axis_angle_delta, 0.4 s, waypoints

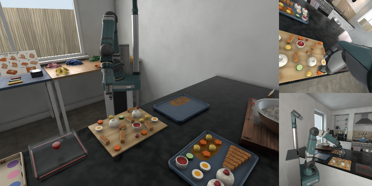R 542 24 171, -3 2 -100, 100 -1 -3, 20, tips 15 22 125, 16 72 125, 6 43 74. Base. Camera 1297 139 523, -91 4 -42, 5 100 -1

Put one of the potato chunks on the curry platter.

position: -1.2 -2.0 -8.9; rotation: -0.73 -0.63 0.28 2.6; gripper: 2.3; thumb: 0.0 -0.2 0.0; index: 0.0 0.1 0.0; middle: 0.0 0.0 0.0
base: 0.0 0.0 0.0
